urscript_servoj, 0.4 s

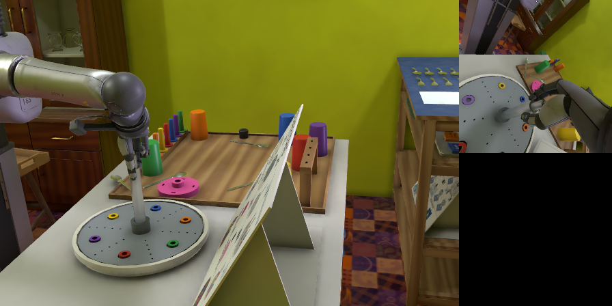R joints 107 40 51 38 -27 -101 -115, 538 -301 955, 0 0 -100, -31 95 0, 25, tips 13 20 104, 20 57 105, 5 58 105, -8 34 55. Torso joints 724. Base. Camera 944 -1129 1336, -23 90 -37, 97 23 -4
servoj([1.8702, 0.6992, 0.8948, 0.6623, -0.4700, -1.7594, -1.9988])
rq_move(176)
set_thumb([0.013, 0.020, 0.104])
set_index([0.020, 0.057, 0.105])
set_middle([0.005, 0.058, 0.105])
set_ring([-0.008, 0.034, 0.055])
set_torso([0.724])
set_base([0.000, 0.000, 0.0000])

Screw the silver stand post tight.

servoj([1.9302, 0.7785, 0.8768, 0.8002, -0.4669, -1.6353, -1.8647])
rq_move(214)
set_thumb([0.013, 0.026, 0.104])
set_index([0.020, 0.050, 0.105])
set_middle([0.005, 0.052, 0.105])
set_base([0.000, 0.000, -0.0001])
